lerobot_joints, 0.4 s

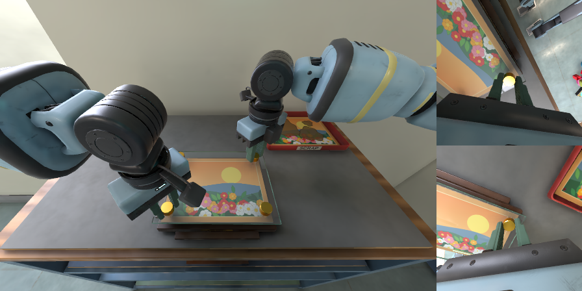R joints 134 27 -94 98 100 -91 36, 511 -100 80, 0 -1 -100, 57 -82 1, 24. L joints 133 33 -88 129 102 -92 -39, 365 106 79, 0 2 -100, -71 71 1, 24. Torso joints 329. Base. Head 0 44. Camera 221 0 394, 72 0 -69, 0 -100 0
{"right_j1.pos": 134.1, "right_j2.pos": 27.3, "right_j3.pos": -94.0, "right_j4.pos": 98.2, "right_j5.pos": 100.3, "right_j6.pos": -90.5, "right_j7.pos": 35.6, "right_grip.pos": 22, "left_j1.pos": 133.0, "left_j2.pos": 33.4, "left_j3.pos": -87.9, "left_j4.pos": 128.9, "left_j5.pos": 101.9, "left_j6.pos": -91.7, "left_j7.pos": -39.3, "left_grip.pos": 22, "t1.pos": 329.4, "forward.pos": 0.0, "left.pos": 0.0, "turn_left.pos": 0.0, "pan.pos": -0.1, "tilt.pos": 44.0}

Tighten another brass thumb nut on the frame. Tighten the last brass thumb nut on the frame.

{"right_j1.pos": 135.6, "right_j2.pos": 27.2, "right_j3.pos": -96.1, "right_j4.pos": 98.4, "right_j5.pos": 101.1, "right_j6.pos": -88.9, "right_j7.pos": 75.1, "right_grip.pos": 14, "left_j1.pos": 130.0, "left_j2.pos": 33.4, "left_j3.pos": -85.3, "left_j4.pos": 128.6, "left_j5.pos": 100.8, "left_j6.pos": -93.8, "left_j7.pos": -81.6, "left_grip.pos": 14, "t1.pos": 331.1, "forward.pos": 0.0, "left.pos": 0.1, "turn_left.pos": 0.0, "pan.pos": -0.2, "tilt.pos": 44.0}
